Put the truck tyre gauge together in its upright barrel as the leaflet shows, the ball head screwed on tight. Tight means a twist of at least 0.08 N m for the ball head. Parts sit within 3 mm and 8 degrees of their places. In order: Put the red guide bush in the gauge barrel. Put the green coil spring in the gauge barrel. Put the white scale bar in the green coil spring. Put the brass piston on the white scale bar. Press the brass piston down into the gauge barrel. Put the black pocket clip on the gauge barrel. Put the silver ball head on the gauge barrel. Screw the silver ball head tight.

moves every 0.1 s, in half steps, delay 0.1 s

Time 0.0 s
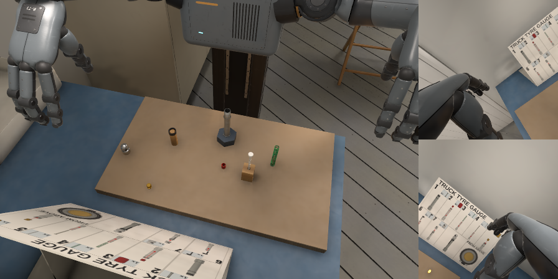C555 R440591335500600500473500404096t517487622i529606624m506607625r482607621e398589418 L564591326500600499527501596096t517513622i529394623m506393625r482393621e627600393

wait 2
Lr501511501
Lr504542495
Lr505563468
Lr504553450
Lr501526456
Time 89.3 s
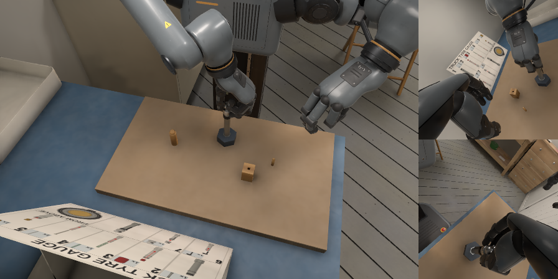C555 R506646374468594507593533482014t514531623i525561624m506562625r487540561e436549415 L552625347496600497585505552044t517484624i526423625m506423625r487460567e635619412

R498500497498536501500t508530487i499487495m500484492r500501497
R497500500500532503500t509531487i499486495m500483492
R497500500501526502500t510531487r500501498
R497500500500514500500t511531487r500501499
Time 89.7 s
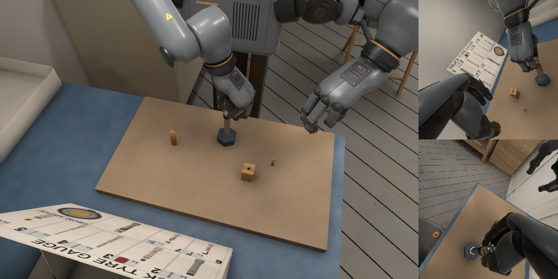C555 R506646373471594516584533456013t512531623i525561624m506562625r487541558e440544419 L552625347496600497585505552044t517484624i526423625m506423625r487460567e635619412

Rt512531487r500501499
hold
hold
R498500501500494500500t509524491i499488495m500489495r500501499
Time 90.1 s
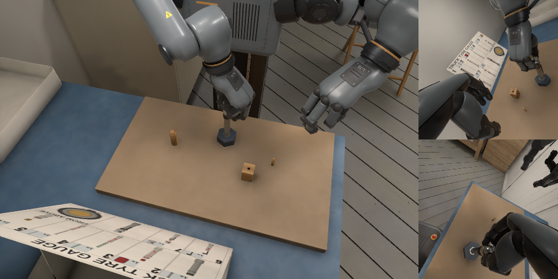C555 R506646373473595517581532451013t513531623i525561624m506560624r487542557e441543420 L552625347496600497585505552044t517484624i526423625m506423625r487460567e635619412

R498500501500490500500t503509498i500496499m500496499r500501500
R500500503500488500500t499500500i500501500m500501500r500499500
R500498503500486500500t499499500i500501500m500501500r500499501
R500496503501486502500t500498500i500501500m500502500
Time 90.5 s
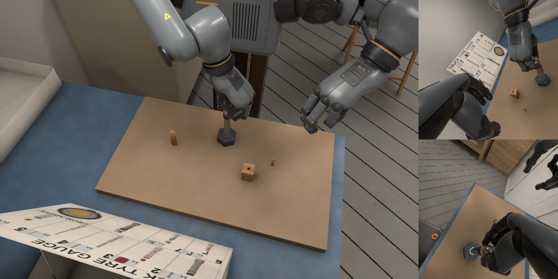C555 R506646373472595516584532457015t513530623i525563625m506561625r486542557e439544419 L552625347496600497585505552044t517484624i526423625m506423625r487460567e635619412

R500494500501486502500t500498500i500502500m500502500
R500488500500486500500t501495500i500505500m500506500r500500501
R500478500500486500500t503490500i501512500m500511500r500499505
R501464502500486500500t503486500i501515500m500515500r500498506
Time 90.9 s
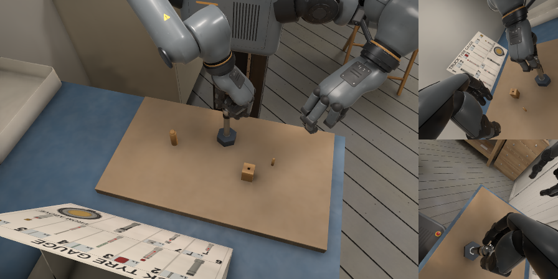C555 R506644373470595513588532466021t513527623i525566625m506564625r487542558e437546418 L552625347496600497585505552044t517484624i526423625m506423625r487460567e635619412

R501452502500486500500t503489500m500512500r500499506
R501442502500486500500r500500505
R500438500500488500500m500503500
R500444500500488500500
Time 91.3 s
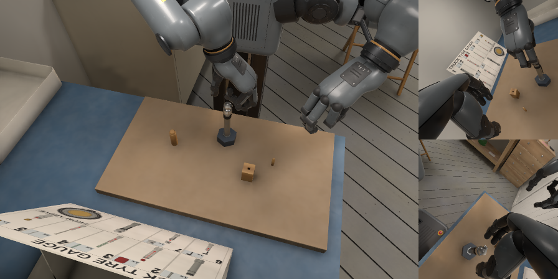C555 R506635373469595509592532476049t516514623i527580625m506579625r487540564e435545421 L552625347496600497585505552044t517484624i526423625m506423625r487460567e635619412

R500454503500486500500
R500468500500490500500
R500482500501494502500
R500492500
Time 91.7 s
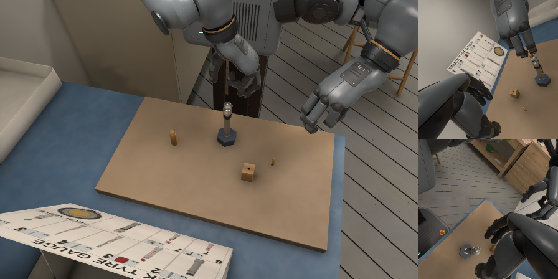C555 R506624373469595506593532484051t516513623i527580625m506580625r487540566e433544423 L552625347496600497585505552044t517484624i526423625m506423625r487460567e635619412

hold
hold
hold
hold
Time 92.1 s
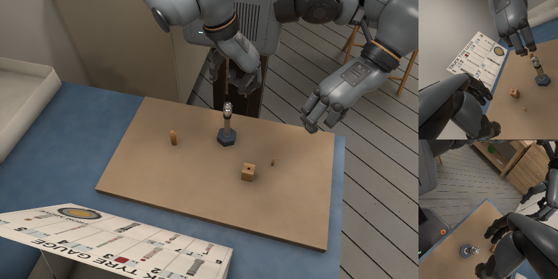C555 R506623373468595506593533485051t516513623i527580625m506580625r487540566e433544423 L552625347496600497585505552044t517484624i526423625m506423625r487460567e635619412

hold
hold
hold
hold
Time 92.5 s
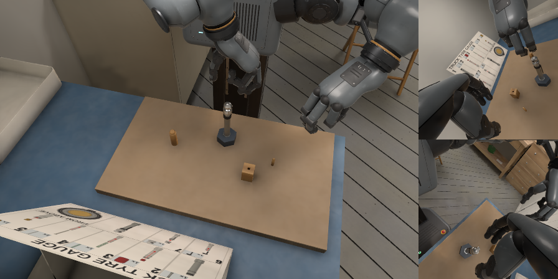C555 R506623373468594506593533485051t516513623i527580625m506580625r487540566e433544423 L552625347496600497585505552044t517484624i526423625m506423625r487460567e635619412

hold
hold
hold
hold
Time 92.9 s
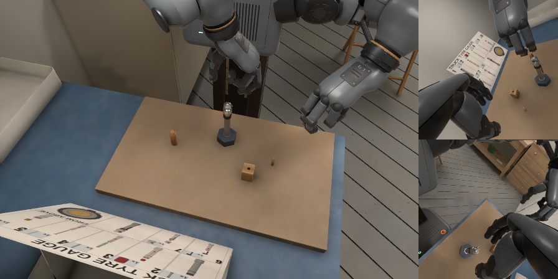C555 R506623373468594506593533485051t516513623i527580625m506580625r487540566e433544423 L552625347496600497585505552044t517484624i526423625m506423625r487460567e635619412

done
